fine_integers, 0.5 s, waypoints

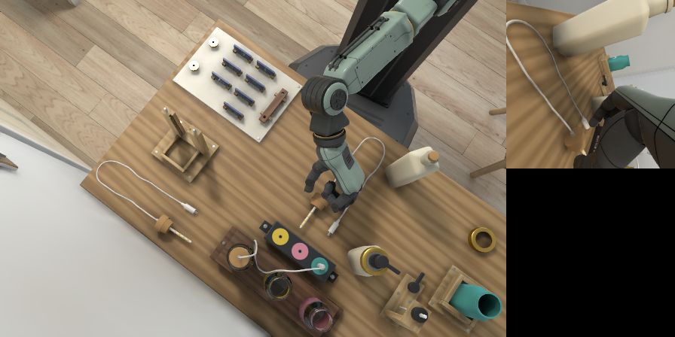R 483 16 53, 58 -10 -81, 17 99 0, 35, tips 19 18 149, 20 93 150, 8 52 89, -13 48 80. Camera 669 -71 1032, -17 -9 -98, -46 89 0
48276,1634,5347,2114,25049,-699,3546,1945,1823,14872,1965,9345,15018,764,5214,8919,-1340,4847,7991

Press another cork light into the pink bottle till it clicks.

48227,1654,2674,2110,25039,-711,3525,1957,1780,14873,1940,9327,15012,736,5236,8962,-1342,4846,8001
